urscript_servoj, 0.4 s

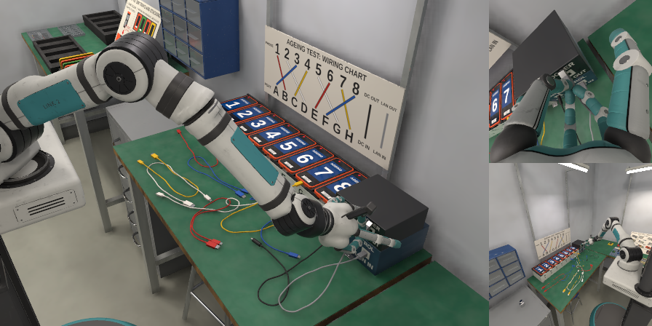R joints 45 57 82 94 36 54, 697 -432 140, 81 1 -58, -58 -1 -81, 5, tips 0 -8 143, 89 -29 145, 7 9 144, -8 9 144, -88 -29 145. Torso joints 737. Base. Camera 75 -950 861, 42 71 -57, 85 -52 -1
servoj([0.7882, 0.9883, 1.4335, 1.6470, 0.6250, 0.9389])
rq_move(247)
set_thumb([0.000, -0.008, 0.143])
set_index([0.089, -0.029, 0.145])
set_middle([0.007, 0.009, 0.144])
set_ring([-0.008, 0.009, 0.144])
set_little([-0.088, -0.029, 0.145])
set_torso([0.737])
set_base([0.000, 0.000, 0.0000])

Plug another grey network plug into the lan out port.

servoj([0.8058, 1.0628, 1.4338, 1.9402, 0.7949, 0.6581])
rq_move(253)
set_index([0.090, -0.029, 0.145])
set_middle([0.005, 0.007, 0.143])
set_ring([-0.006, 0.007, 0.143])
set_little([-0.089, -0.029, 0.145])
set_base([0.000, 0.000, 0.0004])
